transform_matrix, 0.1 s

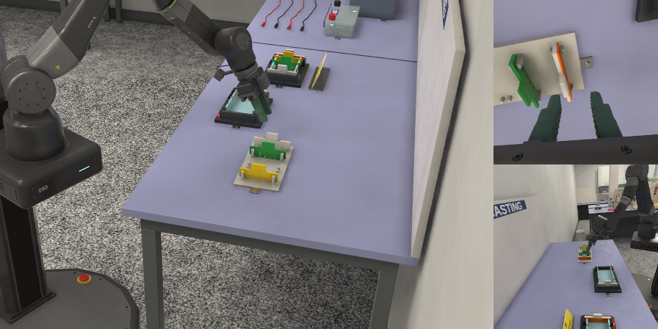R 429 500 105, 37 21 -91, -36 93 7, 33. Base. Camera 1400 -850 945, -52 68 -52, 78 62 4
matrix: -0.859 -0.358 0.366 0.429 -0.300 0.931 0.208 0.500 -0.415 0.068 -0.907 0.105; gripper: 0.033
base: 0.000 0.000 0.000

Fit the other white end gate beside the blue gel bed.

matrix: -0.811 -0.424 0.403 0.440 -0.379 0.905 0.191 0.489 -0.446 0.002 -0.895 0.105
